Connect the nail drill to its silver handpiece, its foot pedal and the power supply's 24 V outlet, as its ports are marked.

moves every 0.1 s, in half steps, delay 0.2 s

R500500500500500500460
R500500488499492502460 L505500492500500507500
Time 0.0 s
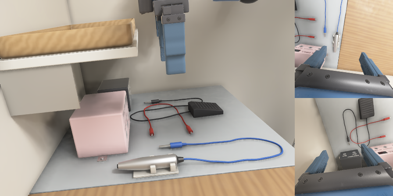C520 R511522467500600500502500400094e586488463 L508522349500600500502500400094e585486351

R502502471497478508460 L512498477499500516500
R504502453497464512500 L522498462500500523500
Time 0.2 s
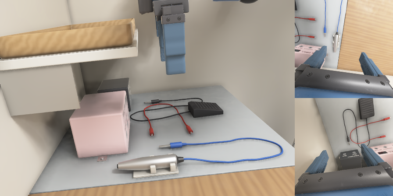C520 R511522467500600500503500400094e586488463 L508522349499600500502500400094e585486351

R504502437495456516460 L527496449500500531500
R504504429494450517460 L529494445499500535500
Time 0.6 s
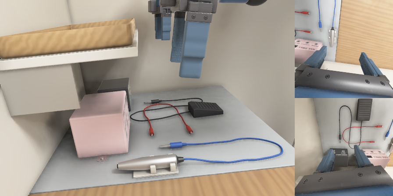C520 R511523456491599495531499405050e591491460 L513521340480598500502500400094e596492349

R502504428490448515500 L527494446498500534500
R505506428489450514500 L523494455498500529500
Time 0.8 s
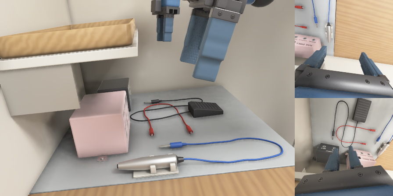C520 R511523450487599492546499411029e594492459 L515521335469595500502500400094e606496348

R506506426485450512500 L518496467500500523500
R506504426484448511500 L510498480499500513500
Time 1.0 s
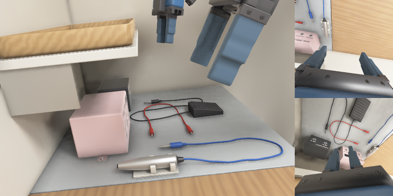C520 R512524440483597484566499425028e596493457 L519520328454589499502500400094e615498348

R508504427484448511500 L503498492
R508504427483448508500
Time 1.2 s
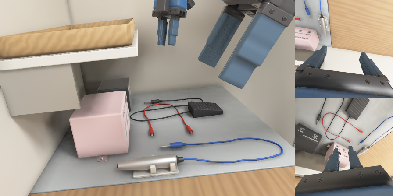C520 R512524431483595475580499440028e597494456 L521520325448585499502500400094e621499349

R508504427482448506500
R510504428482450506500
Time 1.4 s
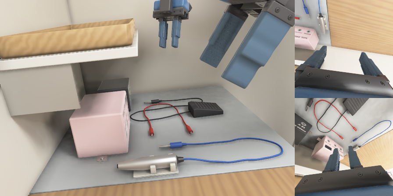C520 R513525425484593468588499453028e598494455 L521519324447585499502500400094e622499349

R511504429482452506500
R511502441485458502500
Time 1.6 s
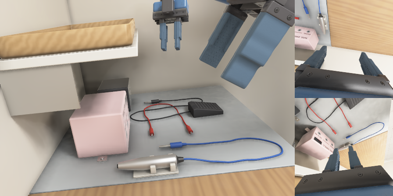C520 R514525415491590458597498476028e596493454 L521519324447585499502500400094e622499349

R508500458489468503500
R504500474492482502500
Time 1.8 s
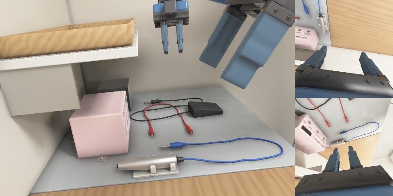C520 R515526407498587451600499494028e594492453 L521519324447585499502500400094e622499349

R501500491497494501500
hold
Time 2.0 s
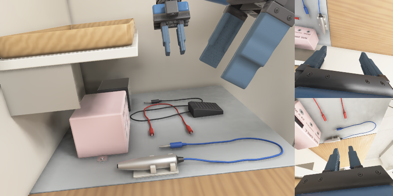C520 R516526403502585448600500505028e591490452 L521519324447585499502500400094e622499349

R502498501500500500500
hold
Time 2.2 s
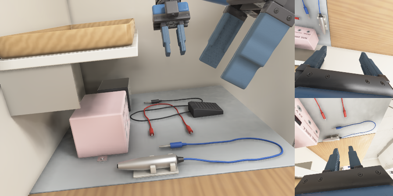C520 R516526403503585447600500506028e591490451 L521520324447585499502500400094e622499349

R500504500 L500504500
R500514500e500514500 L500514500e502514501
R500526500e500530500 L502526501e500530500
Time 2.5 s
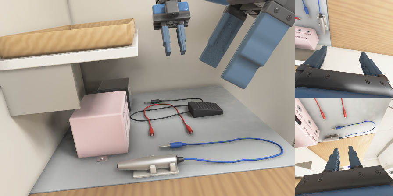C520 R516526403503585447600500506028e591490451 L521519324447585499502500400094e622499349

R502538501e500540500 L502538501e500540500
R500548500e502542501 L500548500e504542500
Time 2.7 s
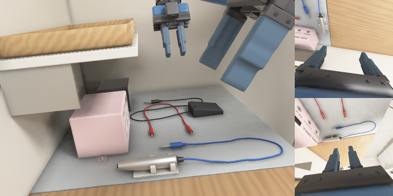C520 R516528403503585447600500506028e591491451 L521521324447585499502500400094e622500349

R500550500e502542501 L500552500e504542500
R500544500e500540500 L500544500e502542501
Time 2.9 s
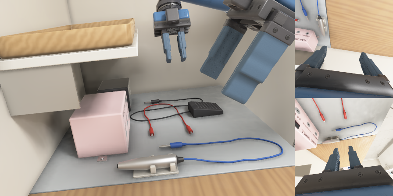C520 R516532403503585447600500506028e591496451 L521525324447585499502500400094e622505349

R500540500e500540500 L500538500e500540500
R500538500e500540500 L501536498e500540500
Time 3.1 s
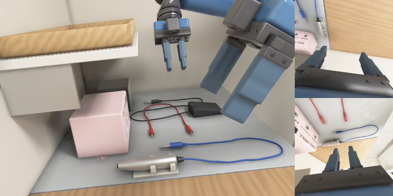C520 R516538403503585447600500506028e591500451 L521531324447585499502500400094e623510349

R502538501e500540500 L500538500e500540500
R502540501e500540500 L500540500e500540500
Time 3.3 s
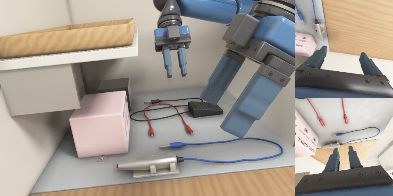C520 R516542403503585447600500506028e591505451 L521536324447585499502500400094e623514349

R500540500e500540500 L500538500e500540500
R500538500e500540500 L500538500e500540500
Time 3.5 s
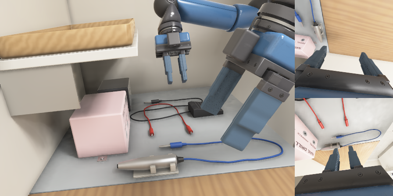C520 R516547403503585447600500506028e591509451 L521540324447585499502500400094e623519349

R500538500e500540500 L500538500e500540500
R500538500e500540500 L500538500e500540500
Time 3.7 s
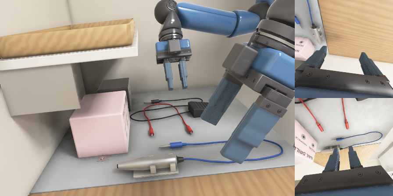C520 R516551403503585447600500506028e591514451 L521545324447585499502500400094e623523349

R500534500e500540500 L500534500e498540499
R500524500e497536501 L500524500e497538498
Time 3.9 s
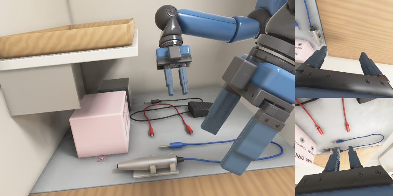C520 R516556403503585447600500506028e591518451 L521549324447585499502500400094e623527349

Re498520499 L502510501e498522499
hold
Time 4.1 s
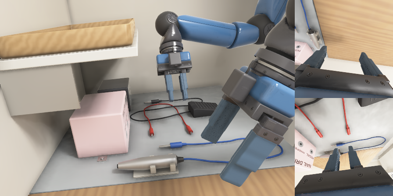C520 R516560403503585447600500506028e591522451 L521553324447585499502500400094e623532349

hold
R502502501
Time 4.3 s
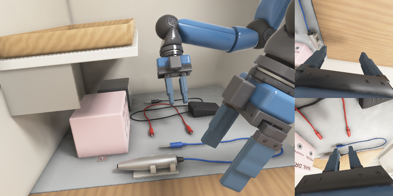C520 R516561403503585447600500506028e591525451 L521554324447585499502500400094e622535349

hold
hold
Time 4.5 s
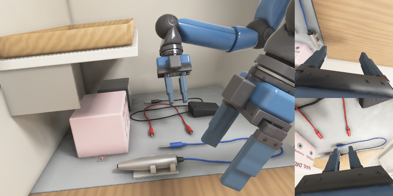C520 R516561403503585447600500506028e591525451 L521554324447585499502500400094e622535349

R482512498499500506500
R459524498499500513500
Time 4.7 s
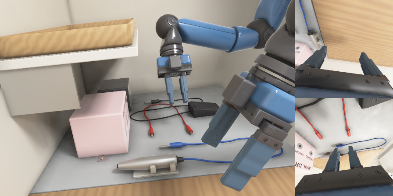C520 R516561403503585447600500506028e591525451 L521554324447585499502500400094e622534349

R440534498500500519500
R427542497498500522500
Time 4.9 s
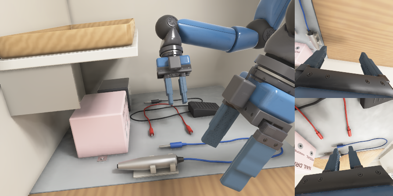C520 R514562403501585447600502506028e590525451 L521554324447585499502500400094e622534349

R436538497499500521500
R452526498499500516500
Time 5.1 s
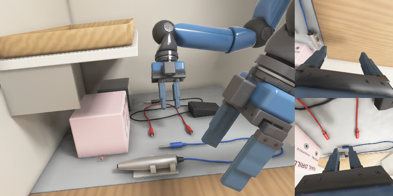C520 R508566402496585447599509506028e588524451 L521554324447585499502500400094e622534349

R472514499498500511500
hold
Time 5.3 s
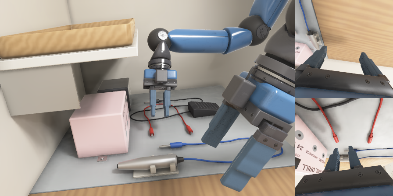C520 R500570402490584446598516506028e585522451 L521554324447585499502500400094e622534349

hold
hold
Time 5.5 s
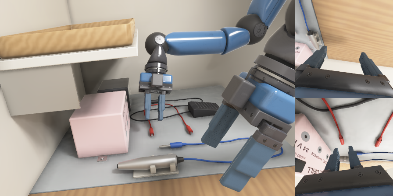C520 R497572402486583446598520506028e583521450 L521554324447585499502500400094e622534349

hold
R492520497503500492500
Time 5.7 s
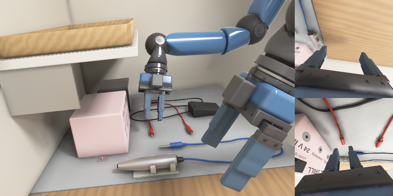C520 R497572402486583445598521506028e583521451 L521554324447585499502500400094e622534349

R486538496502502485500
R489536495502502482500
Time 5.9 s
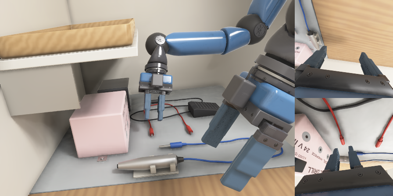C520 R497572402486583445598521506028e583521451 L521554324447585499502500400094e622534349

R496528500503500480500
R499516502503500480500 L500500500
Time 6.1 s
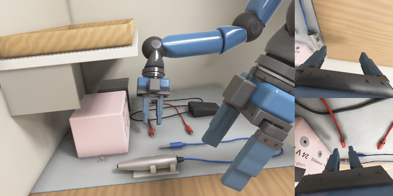C520 R495576401490584446599515506028e579517449 L521554324447585499502500400094e622534349

R502510501501500484500
hold
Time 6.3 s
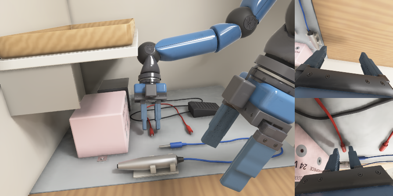C520 R495580401497585447600508506028e573513448 L521554324447585499502500400094e622534349

R502500501501500498500
hold
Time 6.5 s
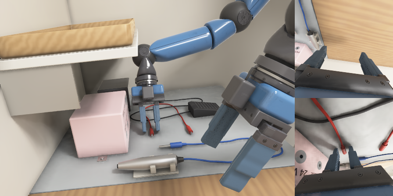C520 R495581401502585447600501506028e569509448 L521555324447585499502500400094e622534349

R500500500500500500472
hold
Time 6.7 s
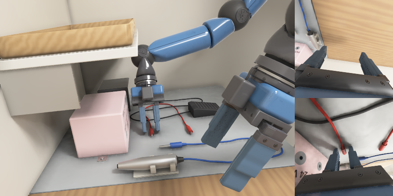C520 R495581401503585447600500506028e568508448 L521554324447585499502500400094e622534349

hold
hold
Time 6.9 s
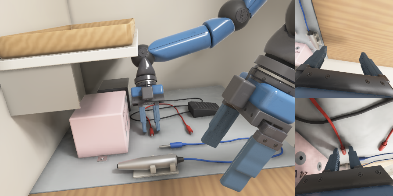C520 R495581401503585447600500506028e568508448 L521554324447585499502500400094e622534349

hold
hold
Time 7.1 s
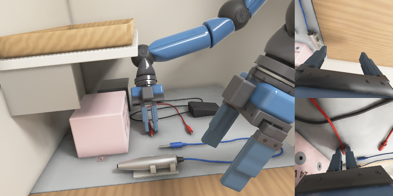C520 R495581401503585447600500506012e568508448 L521554324447585499502500400094e622534349

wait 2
R504490500499500513500
R509476501499500525500
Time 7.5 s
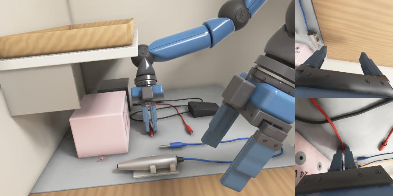C520 R495581401503585447600500506011e568508448 L521554324447585499502500400094e622534349

R514446500495510523500
R518416502492520514500
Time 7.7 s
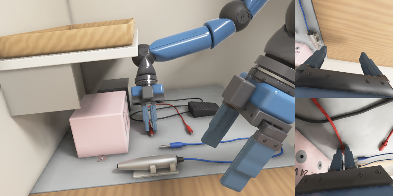C520 R495580401500585447600504506011e571511448 L521555324447585499502500400094e622534349

R515416521489532503500
R507428545490544496500
